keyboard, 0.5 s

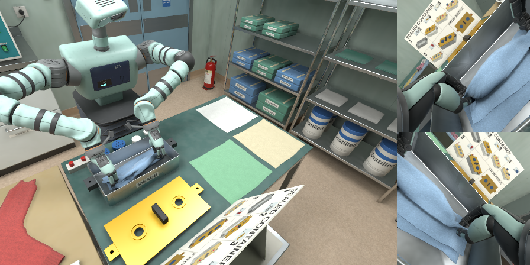R -276 655 475, 1 100 -1, 65 -2 -76, 0, tips 13 37 102, 17 50 104, 3 50 104. L -130 650 604, 1 100 -2, -65 2 76, 0, tips 13 -34 102, 18 -46 104, 3 -45 103. Base. Camera 1517, 4 65 76, 100 -6 0

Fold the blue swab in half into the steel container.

R> a2 r17 w3 x1 thumb 1 1 -1 L> a1 r14 w2 i1 thumb 0 -1 0
